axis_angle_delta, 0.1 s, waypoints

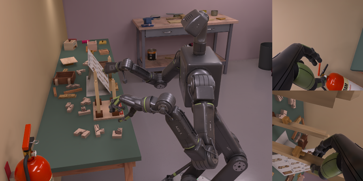R 546 -390 258, 16 -86 -48, 98 17 2, 17, tips 15 29 124, 23 62 125, 6 62 125, -10 43 55, -22 42 51. L 412 387 389, 68 0 -73, -61 55 -57, 36, tips 15 -21 124, 24 -72 126, 6 -72 125, -10 -40 66, -21 -40 59. Base. Camera 287 1300 952, 4 -89 -44, -100 -3 -3

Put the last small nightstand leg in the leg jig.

right position: -0.3 0.5 -4.5; rotation: -0.55 0.29 0.79 1.9; gripper: 0.2; thumb: 0.1 1.3 -0.3; index: -0.1 -0.7 -0.2; middle: 0.0 -0.5 -0.2; ring: 0.0 0.0 0.0; little: 0.1 -0.1 0.1
left position: 0.0 -0.1 0.0; rotation: 0.02 0.99 -0.13 0.3; gripper: 3.6; thumb: 0.0 0.0 0.0; index: 0.0 0.0 0.0; ring: 0.0 0.0 0.0; little: -0.1 0.0 -0.1
base: 0.0 0.0 0.0
